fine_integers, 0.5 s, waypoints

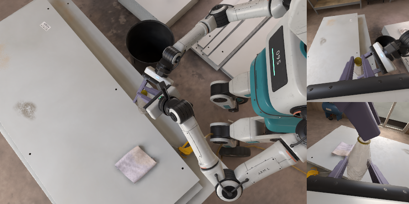R 587 93 748, 42 70 -58, 86 -51 0, 67. L 583 78 881, 51 -46 -73, -67 -74 0, 26. Camera 548 399 1827, -1 -29 -96, -100 -7 3
58734,9267,74849,-21239,-12053,-10999,6738,58324,7796,88089,25211,-9641,9992,2606

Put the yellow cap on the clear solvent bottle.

58725,9233,74874,-21283,-12158,-11069,5872,58292,7794,87756,25400,-9689,9727,5006
